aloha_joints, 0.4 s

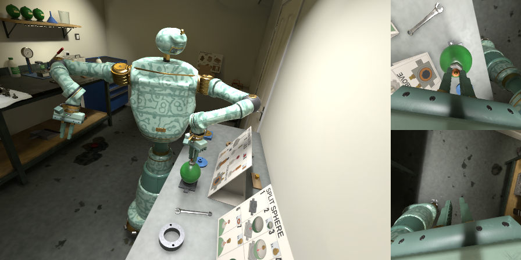R joints 67 94 -77 135 -144 90 11, 335 -423 222, 29 -18 -94, 12 -97 22, 19. L joints 93 45 -106 119 -124 91 -2, 376 181 178, 0 0 -100, -77 -64 0, 19. Torso joints 466. Base. Camera 1117 62 733, -88 13 -47, 7 99 14
[1.620, 0.784, -1.856, 2.076, -2.172, 1.580, -0.032, 0.17, 1.171, 1.638, -1.340, 2.361, -2.512, 1.571, 0.190, 0.17, 0.466, 0.000, 0.000, 0.000]

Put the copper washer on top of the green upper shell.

[1.613, 0.784, -1.859, 2.074, -2.178, 1.573, -0.030, 0.00, 1.171, 1.637, -1.340, 2.360, -2.512, 1.571, 0.190, 0.17, 0.466, 0.000, 0.000, -0.001]
